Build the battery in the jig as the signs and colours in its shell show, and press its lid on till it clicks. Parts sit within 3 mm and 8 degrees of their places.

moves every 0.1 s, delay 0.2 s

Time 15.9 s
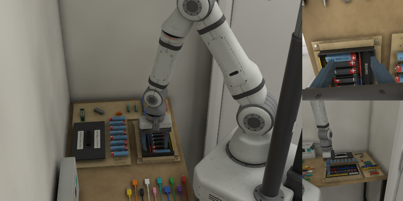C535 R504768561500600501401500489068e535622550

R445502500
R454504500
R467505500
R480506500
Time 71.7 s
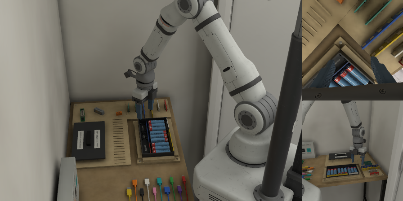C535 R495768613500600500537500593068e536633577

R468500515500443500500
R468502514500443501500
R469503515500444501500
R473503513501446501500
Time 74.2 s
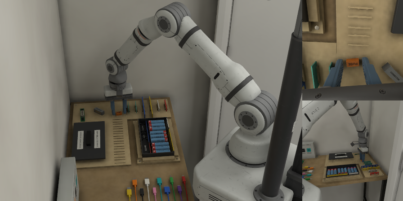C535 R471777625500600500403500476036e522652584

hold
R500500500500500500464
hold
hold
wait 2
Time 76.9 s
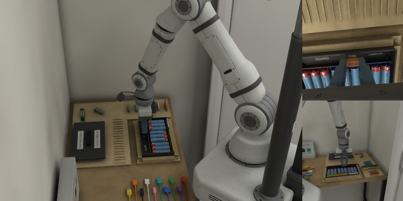C535 R498770587500600500489500599023e534628565

R500507500
R500508500
R500507500
R501507500
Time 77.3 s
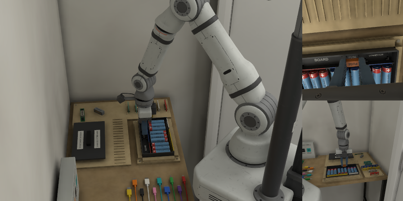C535 R498772587500600500489500599023e533629566

R500507500
R500506500
R500505500
R500503500
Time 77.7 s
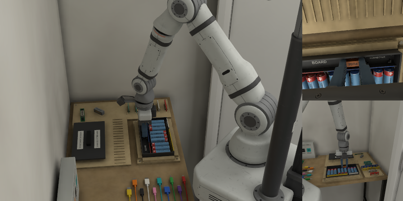C535 R498775587500600500489500599023e531631567

hold
hold
R500500500500500500533
hold
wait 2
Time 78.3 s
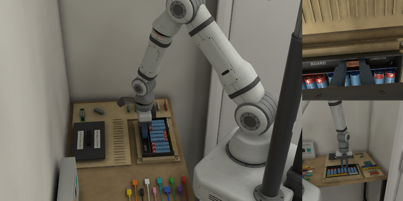C535 R498776587500600500489500599023e530632567

hold
hold
hold
hold
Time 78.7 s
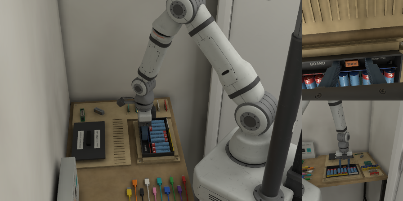C535 R498776588500600500489500599056e530632567

R501498499
R501495499
R500491500
R500487500
R495486504500497500500
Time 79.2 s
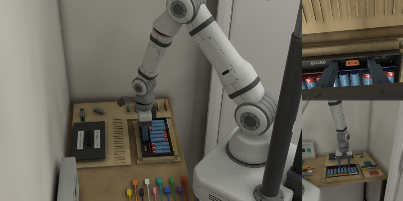C535 R499774587500600500489500599056e532630566

R488487510500492500500
R478491519500486500500
R468494527500482500500
R460496533500480500500
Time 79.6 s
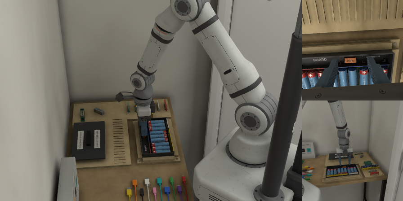C535 R495769590500600500482500598056e533629566

R456497537500479500500
R454499539500479500500
R454500540500479500500
R454501539500479501500
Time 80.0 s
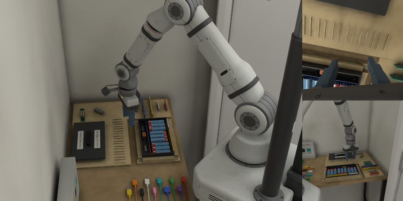C535 R478768604500600500454500589056e526638572

R455502538501479501500
R460503534501480501500
R467505528501481500500
R476505520500484501500
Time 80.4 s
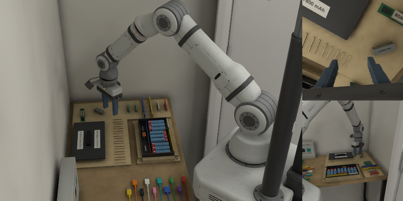C535 R459768620500600500429500571056e517653580

R485505512500488501500
R493504506501493501500
R498502502501497500500
R499500500500499500500
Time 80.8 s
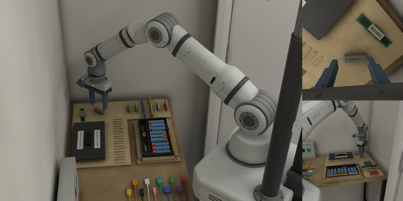C535 R450771627500600500416500554056e514662583

hold
hold
R501503500500502500500
R501506501500504500500
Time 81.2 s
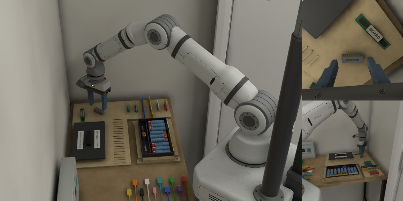C535 R449771628500600500415500553056e513662583

R501508501500505500500
R501508501500504500500
R501509500
R500509500
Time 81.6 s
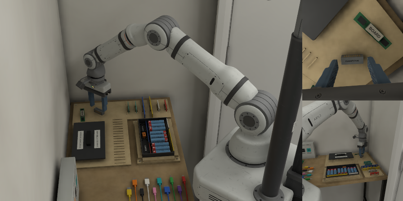C535 R449774628500600500418500557056e513664584

R500506500
hold
hold
hold
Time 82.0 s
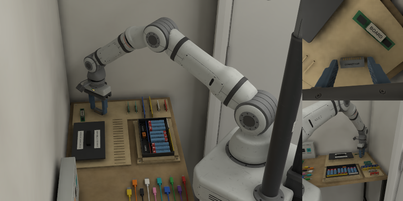C535 R450777628500600500418500558056e512665584

hold
R500500500500500500460
R500500500500500500460
R500500500500500500460
R500500499500500500460
R500500499500500500490
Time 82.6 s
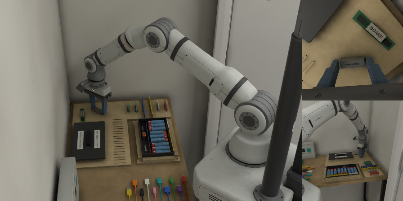C535 R449777628500600500418500558046e512665584

R500500500500500500490
R500496500500500500490
R501490500
R505485497500503500500
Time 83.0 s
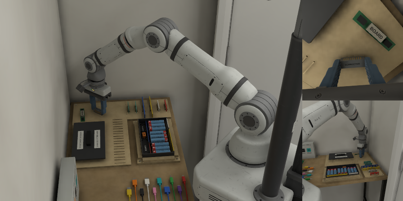C535 R449777628500600500418500558045e512665584

R513483492500509500500
R525483485500516500500
R538485478500521500500
R548489472500523500500
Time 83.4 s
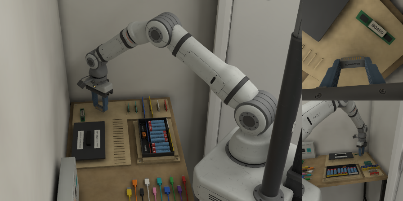C535 R455770625500600500426500567045e516656581

R554492467500523500500
R556495465500523499500
R557498466500524499500
R551501470499523499500
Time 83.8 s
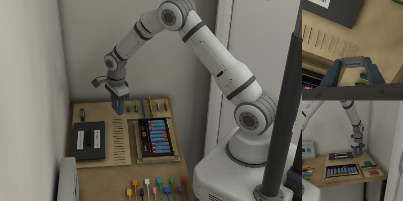C535 R476766612499600501452499588045e527638575

R542503475499521500500
R529505482499518500500
R518507489500514499500
R509506495500509499500
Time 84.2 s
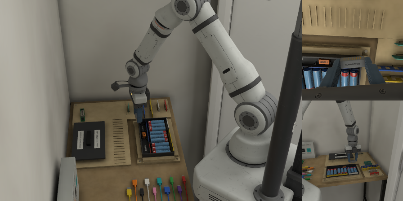C535 R495767602499600500482500598045e535630571

hold
hold
hold
R500504499
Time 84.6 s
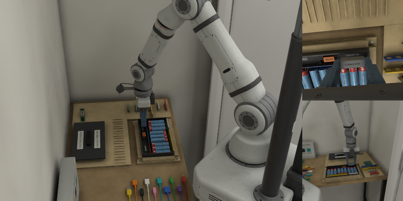C535 R497769600500600500490500599045e535630571

R500509499
R500511499500501500500
R500509500
R500507500
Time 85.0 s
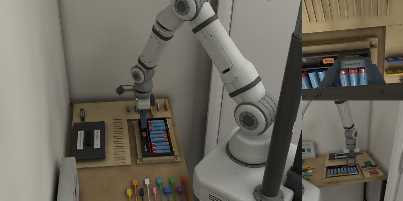C535 R497772600500600500490500599045e534632572

R500506500
R500505500
R500507500
hold
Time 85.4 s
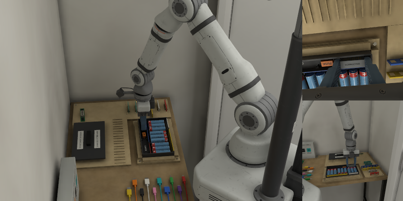C535 R497774600500600501491499600045e532633573

R500507500
hold
hold
R501501500500500500510
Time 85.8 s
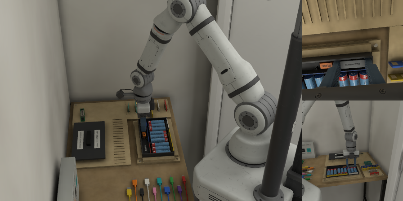C535 R497775600500600500490500600045e532634574

R501501500500500500503
hold
R501500499
R500499500
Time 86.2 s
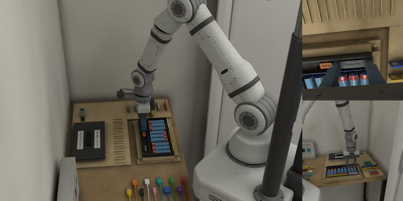C535 R497775600500600500490500600053e532634574

R500498500
R500496500
R500490500
R498486500
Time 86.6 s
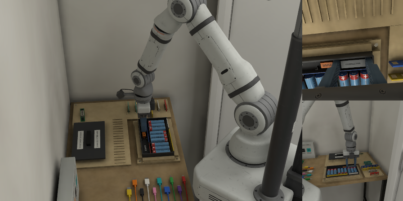C535 R497775600500600500490500600048e532634573

R489486504500499500500
R477489510
R463492516500498500500
R452495520500498500500
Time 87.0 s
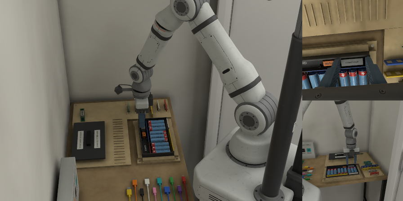C535 R492769602500600500489500599048e533632572

R444496523500498500500
R440498525500498500500
R439499526500498500500
R439500525500498501500
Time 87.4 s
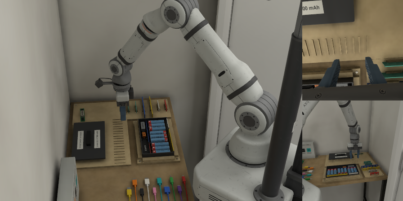C535 R470768611500600500486500599048e523642575

R440502525500498501500
R443503524501498501500
R451504521501498501500
R461505516500498501500
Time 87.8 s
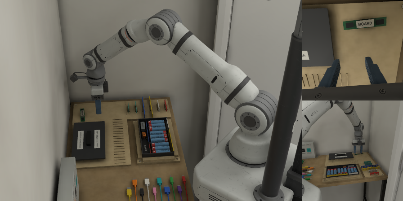C535 R445769621500600500484500599048e512661579

R475505510
R486505506500499500500
R494502503
hold
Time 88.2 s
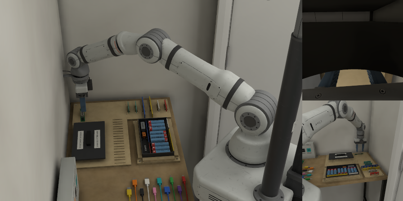C535 R433771626500600500481501598048e506676581

R500500500
hold
R500500500500500501497
R500502499500500501497
R501505497500501500500
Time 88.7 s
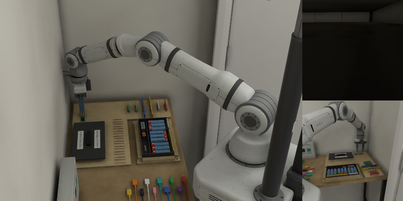C535 R432771626500600500481500598048e506677581

R500508495
R500509495
R501508497500501500500
R501507498
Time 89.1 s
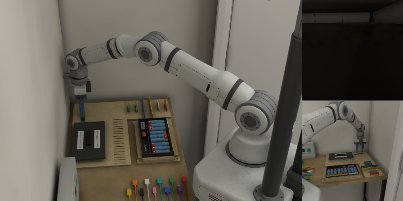C535 R432774625500600500482500598045e505677581

R500507499
R500507499
R500504500
hold
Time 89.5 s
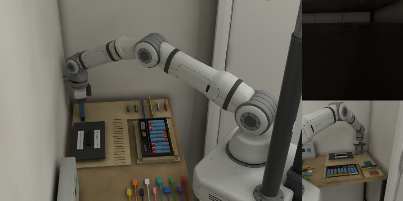C535 R432777624500600500483500599045e505679581

hold
R500500500501500500460
R500500500501500500460
R500499499500500500460
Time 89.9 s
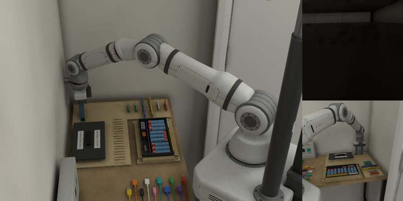C535 R432778624500600500483500599045e505679581

R500499499499500500461
hold
R501500500500500500500
R501499500
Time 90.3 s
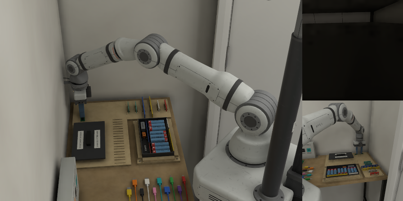C535 R432778624500600500483500599035e505679581

R500492500
R501486499
R508483494
R517485487500501500500
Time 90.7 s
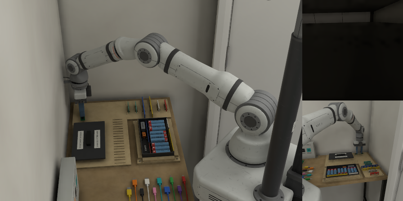C535 R432775624500600500483500599035e505677580

R527487477
R535490470500501500500
R542492465500501500500
R545494463500501499500
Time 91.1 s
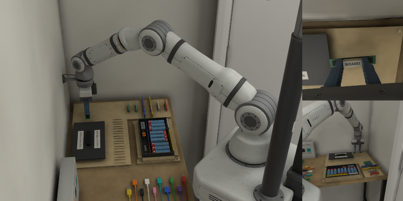C535 R443770615499600500484500599035e511660576

R546496462500501499500
R546497462499502499500
R546498462
R546499462
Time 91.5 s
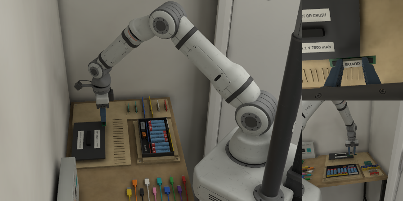C535 R462767600499600501486499599035e520642568

R546500462500501499500
R546500462500502499500
R545502463
R543503465500501500500
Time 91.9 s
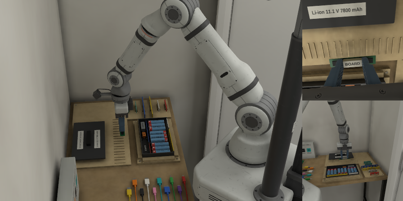C535 R481767584500600501488499599035e528631561

R536504471500501500500
R528504477
R518505485499501499500
R511506491
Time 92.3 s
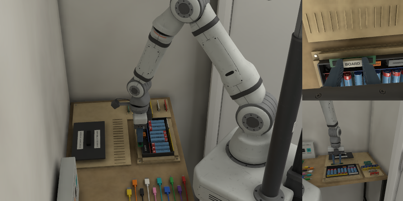C535 R497769572499600501489499599035e533625556

hold
R501501499
hold
hold
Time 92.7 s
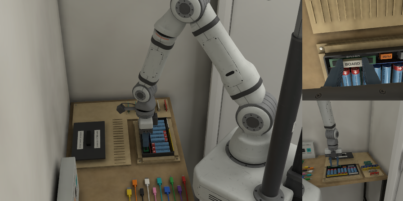C535 R500770570500600500490500599035e533625555

R500503501
R500507501500499500500
R500509501
R500508501
R500507500
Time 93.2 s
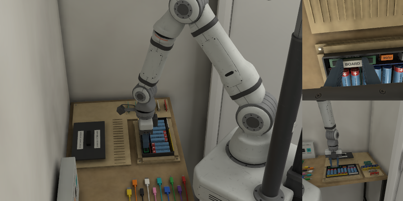C535 R500773570500600500489500599035e531627556

R500506500
R500505500
R500505500
hold
